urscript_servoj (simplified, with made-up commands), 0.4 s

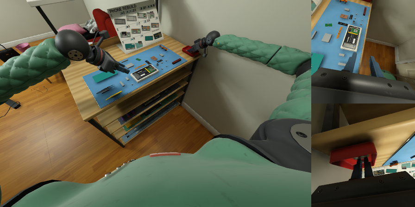R joints 69 69 -77 93 -98 38 -1, 897 -506 21, 64 29 -71, -42 91 0, 8. L joints 69 49 -64 137 74 -67 20, 579 29 175, 28 -61 -74, -91 -41 0, 38. Torso joints 579. Base. Camera 130 -19 506, 54 -13 -83, -24 -97 0
right: servoj([1.2090, 1.2010, -1.3508, 1.6274, -1.7039, 0.6689, -0.0125])
right: rq_move(236)
left: servoj([1.2107, 0.8588, -1.1121, 2.3930, 1.2931, -1.1637, 0.3453])
left: rq_move(166)
set_torso([0.579])
set_base([0.000, 0.000, 0.0000])

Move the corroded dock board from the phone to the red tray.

right: servoj([1.2115, 1.2008, -1.3492, 1.6279, -1.7028, 0.6741, -0.0119])
right: rq_move(209)
set_base([0.000, 0.000, 0.0001])
